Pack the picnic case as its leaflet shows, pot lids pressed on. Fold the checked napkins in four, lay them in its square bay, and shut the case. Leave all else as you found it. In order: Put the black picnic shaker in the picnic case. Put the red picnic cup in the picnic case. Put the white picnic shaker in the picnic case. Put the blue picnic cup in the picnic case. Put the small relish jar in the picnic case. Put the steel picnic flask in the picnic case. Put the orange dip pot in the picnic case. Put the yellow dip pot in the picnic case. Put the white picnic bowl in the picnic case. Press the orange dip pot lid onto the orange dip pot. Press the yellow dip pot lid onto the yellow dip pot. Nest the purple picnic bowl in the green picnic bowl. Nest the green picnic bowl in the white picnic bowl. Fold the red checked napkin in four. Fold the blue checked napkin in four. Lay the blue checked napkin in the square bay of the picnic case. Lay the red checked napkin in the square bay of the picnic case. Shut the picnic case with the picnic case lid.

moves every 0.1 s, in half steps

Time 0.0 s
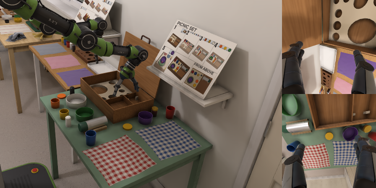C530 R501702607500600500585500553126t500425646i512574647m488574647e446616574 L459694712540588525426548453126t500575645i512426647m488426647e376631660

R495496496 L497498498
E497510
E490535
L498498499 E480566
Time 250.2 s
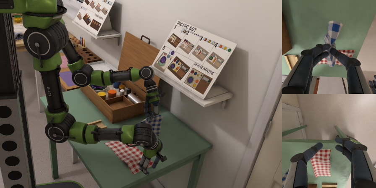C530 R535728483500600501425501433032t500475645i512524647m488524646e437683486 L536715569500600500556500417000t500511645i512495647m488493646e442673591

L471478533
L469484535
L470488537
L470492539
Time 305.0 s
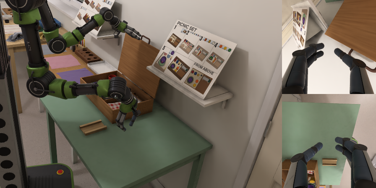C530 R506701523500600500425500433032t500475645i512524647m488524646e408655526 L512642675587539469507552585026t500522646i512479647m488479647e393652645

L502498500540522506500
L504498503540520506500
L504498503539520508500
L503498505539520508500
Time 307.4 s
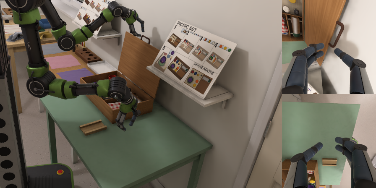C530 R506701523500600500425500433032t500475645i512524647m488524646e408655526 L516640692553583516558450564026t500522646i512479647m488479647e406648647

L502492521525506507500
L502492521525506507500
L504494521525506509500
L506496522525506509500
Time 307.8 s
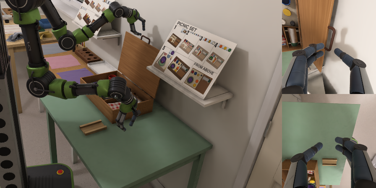C530 R506701523500600500425500433032t500475645i512524647m488524646e408655526 L517639697550582527563444553026t500522646i512479647m488479647e407647647

L510504522521504508500
L511508518515504505500
L506508511
hold
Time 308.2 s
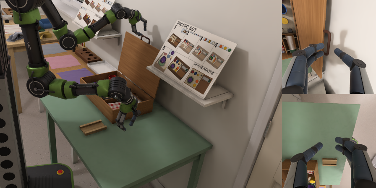C530 R506701523500600500425500433032t500475645i512524647m488524646e408655526 L519640700548581533566442547026t500522646i512479647m488479647e409646647

L498500502
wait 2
L498500500t500498499i500502499m500502499
L500504502t500494499i500505499m500505499
L502506502t500498500i500502500m500502500
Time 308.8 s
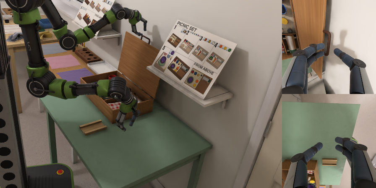C530 R506701523500600500425500433032t500475645i512524647m488524646e408655526 L519640700548581533566441547024t500521645i512480646m488480646e409646648

L503508505t500496499i500504499m500504499
L503508505t500501501i500499501m500499501
L503510505
L504510503
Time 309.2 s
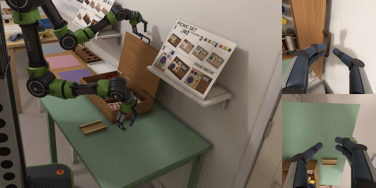C530 R506701523500600500425500433032t500475645i512524647m488524646e408655526 L520642701548581533566441547020t500519645i512482647m488482647e409646648

L504510503t500501500i500499500
L504510503
L503510505
L503510505
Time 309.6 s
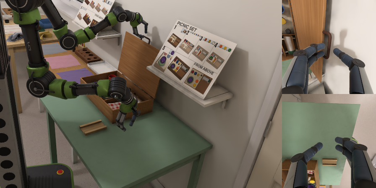C530 R506701523500600500425500433032t500475645i512524647m488524646e408655526 L521644701548581533566441547022t500520645i512481647m488481647e409646648

L503510505
L504510503
L504510503
L504510503
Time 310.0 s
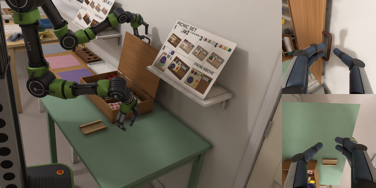C530 R506701523500600500425500433032t500475645i512524647m488524646e408655526 L522647702548581533566441547022t500520645i512481647m488481647e409646648

L503510505
L503510505
L503508505
L504510503
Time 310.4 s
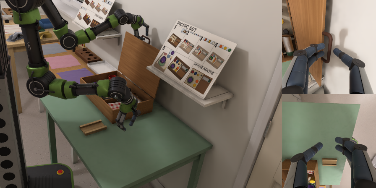C530 R506701523500600500425500433032t500475645i512524647m488524646e408655526 L523648703548581533566441547022t500520645i512481647m488481647e409646648

L504510503
L504508503
L502504502
L500502502
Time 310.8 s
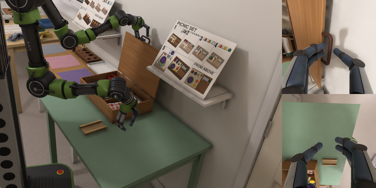C530 R506701523500600500425500433032t500475645i512524647m488524646e408655526 L525650703548581533566441547022t500520645i512481647m488481647e410646648

hold
hold
Lt500498500i500502500m500503500
Lt500495500i500505500m500506500
Li500505500
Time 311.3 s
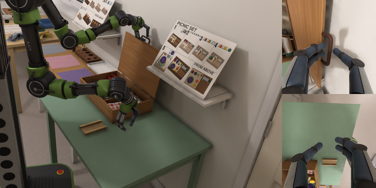C530 R506701523500600500425500433032t500475645i512524647m488524646e408655526 L525651704548581533566441547020t500519645i512482647m488482647e410646649

Lt500495500i500506500m500506500
Lt500495500i500506500m500506500
Lt500495500i500506500m500506500
Lt500501500i500506500m500506500
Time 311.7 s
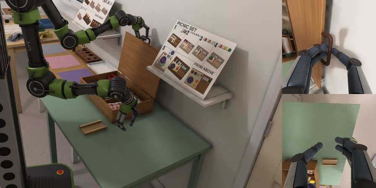C530 R506701523500600500425500433032t500475645i512524647m488524646e408655526 L525651704548581533566441547007t500513646i512490647m488490648e410646649

Lt500501500i500503500m500501499
Lt500495498i500503498m500504498
Lt500490496i500504497m500506497
Lt500489496i500506497m500508497
hold
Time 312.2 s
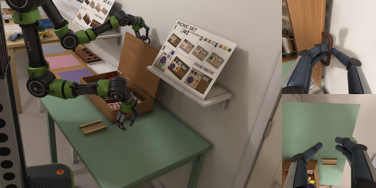C530 R506701523500600500425500433032t500475645i512524647m488524646e408655526 L525651704548581533566441547004t500512645i512491646m488491647e410646649

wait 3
L496496499
hold
hold
L487494491502500498500
L477492483
L462490474502500498500
